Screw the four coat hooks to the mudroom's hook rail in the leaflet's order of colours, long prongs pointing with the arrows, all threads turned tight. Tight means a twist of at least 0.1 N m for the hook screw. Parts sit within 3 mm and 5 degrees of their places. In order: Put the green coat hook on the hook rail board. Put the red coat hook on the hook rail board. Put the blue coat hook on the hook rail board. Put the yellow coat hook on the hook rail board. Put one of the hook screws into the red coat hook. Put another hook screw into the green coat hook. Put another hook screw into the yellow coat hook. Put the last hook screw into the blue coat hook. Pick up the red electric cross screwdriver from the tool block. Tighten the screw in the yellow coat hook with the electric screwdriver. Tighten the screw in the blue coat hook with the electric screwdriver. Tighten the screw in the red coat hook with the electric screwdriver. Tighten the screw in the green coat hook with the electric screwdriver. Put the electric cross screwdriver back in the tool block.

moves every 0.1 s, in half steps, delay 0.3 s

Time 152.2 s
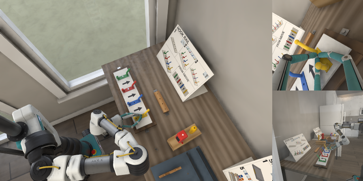C564 R487784342582547533456588483004t500492699i507504699m493504699e487703270

Rt500499500i501501500
Rt500498500i502501500m498501500
Rt500498500i502501500m497501500
Rt500495500i504502500m496502500
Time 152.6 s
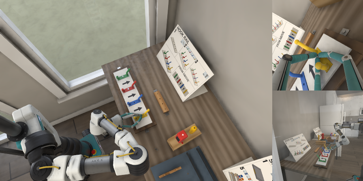C564 R487784342582547533456588483005t500491700i508505699m492504699e487703270

Rt500492499i506503500m494504500
Ri505503500
Rt500497500m497502501
Ri502502501
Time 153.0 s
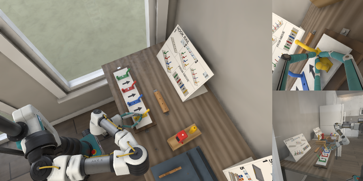C564 R487784342582547533456588483012t500488700i511506699m489506699e487703270

R497494501500500506500i502502501
R499488502499502515500m499501500
R502482501497508531500i502503501
R506474502496512547500i501501500
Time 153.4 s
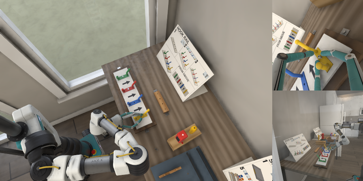C564 R487784342582547533456588483022t500482699i515508699m485508700e486703270

R508466503497518561500i499500500e493446406
R509464505500524570500e488456409
R508464507500530572500e490470426
R509468510499534574500e492488446
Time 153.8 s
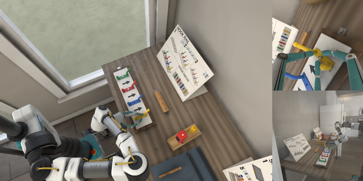C564 R487782342572564528438577484025t500482700i517510700m484509699e487698262

R511474510494536570500
R514478509490534569500
R512484508485528565500
R512488508482522562500
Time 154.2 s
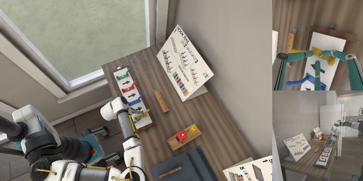C564 R487778342538591514408538500024t500482700i516510700m484509699e485692249

R506492506486514544500
hold
R496496501497502508500
hold
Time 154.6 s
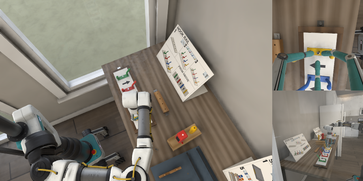C564 R487777342506600502401506512024t500482700i516510700m484509699e486694251

hold
R500504500
R500512500
R500520500
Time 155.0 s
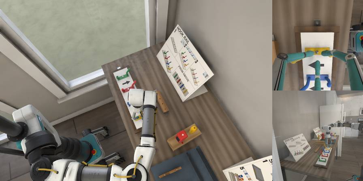C564 R487777342500600500401500514024t500482700i516510700m484509699e486696253

R499524502
R499524502
R499524502
R499520502
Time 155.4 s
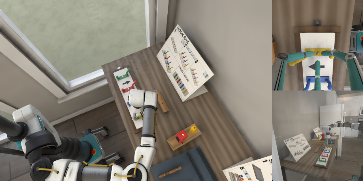C564 R487779342500600500401500514024t500482700i516510700m484509699e486697254

R499516502499500497500
R499508502
hold
hold
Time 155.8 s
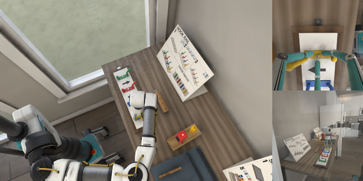C564 R488784342500600500401500514024t500482700i516510700m484509699e486699254

R496498499
hold
Rt500503500i497498500m502499500
R497498501t500505500i495497500m504498500
Rt500505500m504498500
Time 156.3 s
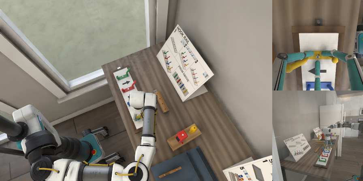C564 R488785342501600500401501514024t500482700i516510700m484509699e486699255

Rt500501499i498498499m502499499
Rt500504499i494496498m506497498
R496498499t500501500i500499500m501499500
R494498498t500502499i497498499m503498499
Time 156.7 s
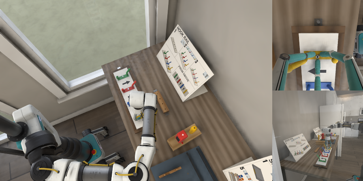C564 R488785342501600500401501514014t500487699i511507700m487507699e486699255

R494498498t500499501i502502501m499500501
R494498498i502501501
R494498500t500501500i497499500m502499500
R494496500t500500499i501500500m500500501
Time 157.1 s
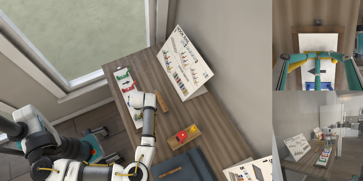C564 R487785342501600500401501514010t500488698i509505699m490506698e486699254

R494496500t500499500
R494496498t500499500i502501500m499500500
hold
Rt500501500
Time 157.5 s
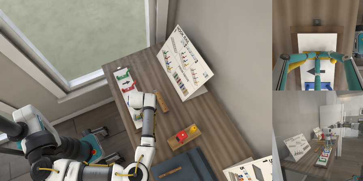C564 R487785342501600500401501514011t500488699i509505699m490506700e486699254

R497498501
R499498502
R501498504
R501498504
R501498503
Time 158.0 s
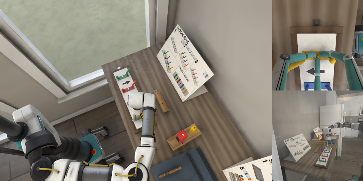C564 R487785342501600500401501514012t500487699i511506699m489506699e486699254

hold
hold
hold
hold
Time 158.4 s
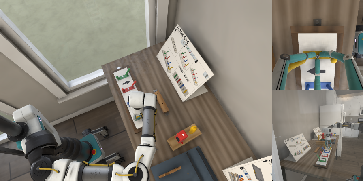C564 R487785342501600500401501514012t500488699i511506699m489506699e486699254

R496496501t500494500i505503500m495503500
R496494501
R497486501
R497474501m499501500
R497462501e498482493
R496456501e498478495
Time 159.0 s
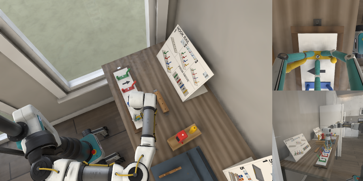C564 R487785342501600500401501514022t500482699i515508699m485508699e486699254

R497466501
hold
hold
hold
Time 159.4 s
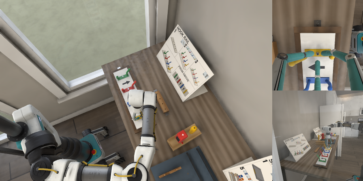C564 R487778342501600500401501514024t500482699i516509699m484509699e486695254

hold
R501474492500502500500i499500500m501500500
R505454481500506500500t500504499i494497498m506497498
R520448450500516500500t500499500i499500500m501500500
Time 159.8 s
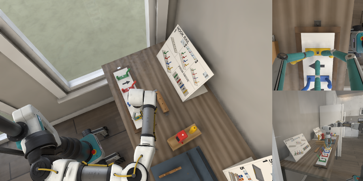C564 R487777342501600500401501514024t500482699i516509699m484509699e486695254

R533462420500524500500t500500501
R543480397500532500500t500499501
R546494389500536500500
R547502387500536500500i501500500e470506400
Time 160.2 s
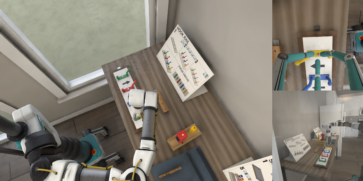C564 R490771337501600500402501520019t500483699i513508699m487508699e485693250

R549504388499536502500
R549504388499536502500
R548506390500536500500
R545514393498536499500
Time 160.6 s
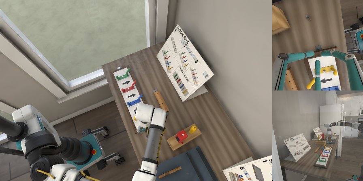C564 R500770315500600500410500543022t500483700i515509699m486509699e479694228

R541522404498532499500
R529532432498522499500
R516534461500512500500
R504526484500506500500
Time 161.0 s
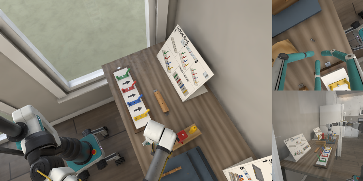C564 R507772298500600500420500559022t500483700i515509699m486509699e474696216

hold
hold
hold
R499510504498496499500
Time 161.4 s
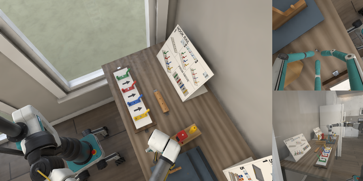C564 R511778290500600501425499566022t500483700i515509699m486509699e471699210

R499524504498494499500
R501540504498490499500
R501548504501490498500e506510508
R499546502
R499540502
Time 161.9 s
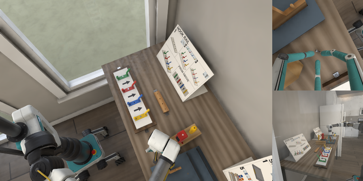C564 R511780290500600500424500565022t500483700i515509699m486509699e471700211

R497530501
R497520501
R497510501
hold
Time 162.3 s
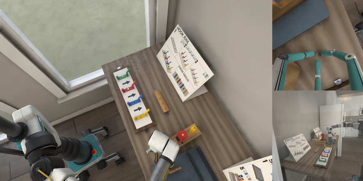C564 R511788291500600500421500561022t500483700i515509699m486509699e472701212

hold
hold
Rt500504500i498499500m502499500
Rt500506500i496498500m504497500
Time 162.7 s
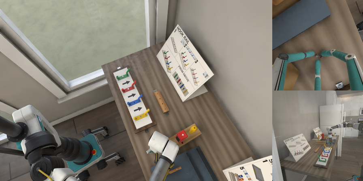C564 R511792291500600500421500561022t500483700i515509699m486509699e472702212

Rt500506500i496498500
Rt500506500i496498500m504497500
Rt500506500i496498500m504498500
Rt500506500i496498500m504498500
Rt500502500i496498500m504498500
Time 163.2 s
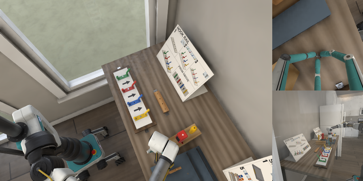C564 R511792291500600500421500561013t500488700i512507699m489506699e472702212

Rt500504498i496497498m504497498
Rt500505497i495496497m505497497
R496492501t500505498
R496484501
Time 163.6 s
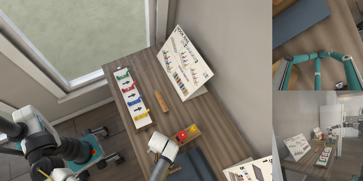C564 R511791291501600500421500561005t500493700i509506700m492505700e472702212

R497472501t500504499m504498499
R497460501
R497448501
R497442501
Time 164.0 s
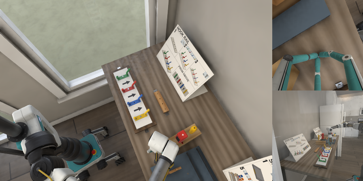C564 R511791291500600500421500561004t500494699i509505699m493504699e472702212

R498456499
hold
hold
R497496501
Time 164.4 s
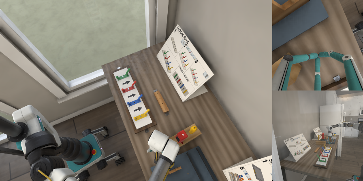C564 R511783291501600500421500561004t500494699i509505699m493504699e472700211

hold
R495496507498498499500
R484492526500490494500
R470488553503478486500
R455482584506468479500e513490522
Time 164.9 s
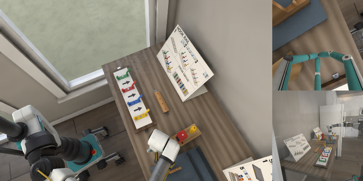C564 R511780291500600500421500561004t500494699i509505699m493504699e472699211

R446478602507460475500e519486535
R440478613506456472500e525478549
R440476614504454470500
R437476616503456469500
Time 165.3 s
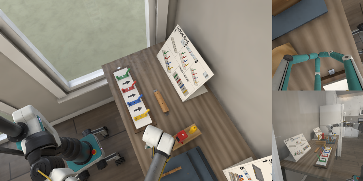C564 R508779299507600502415505552004t500494699i509505699m493504699e473698214

R440478614501456468500
R440480614499456468500
R440478614498458465500e528470606
R438478614496458464500e523466621
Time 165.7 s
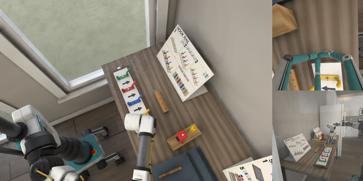C564 R499775319524597509406521528004t500494699i509505699m493504699e478694225

R440478614494460464500e517468631
R440482613491460465500e508474639
R443486611491462465500i494498498m504499499e499476640
R447504600491466467500e493486631
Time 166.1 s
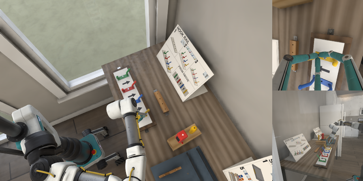C564 R488771343542589516410543499004t500494699i509505699m493504699e485688251

R455526584491472471500e490504617
R469548557494482481500e489520590
R482556532496490488500
R492550512
